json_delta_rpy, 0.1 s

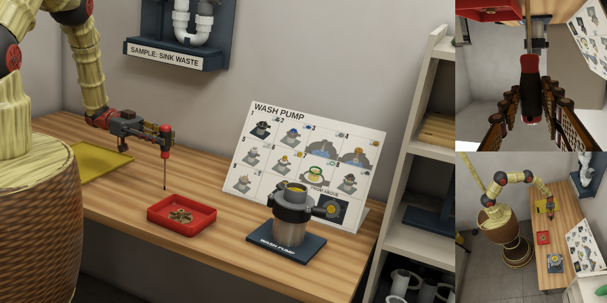R 560 -99 169, -22 -98 0, 98 -22 -1, 32. Base. Camera -635 -738 666, 88 32 -36, 38 -92 11

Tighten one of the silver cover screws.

{"arm": {"position": {"x": -0.1, "y": 0.2, "z": -2.0}, "grip": 0.20}}
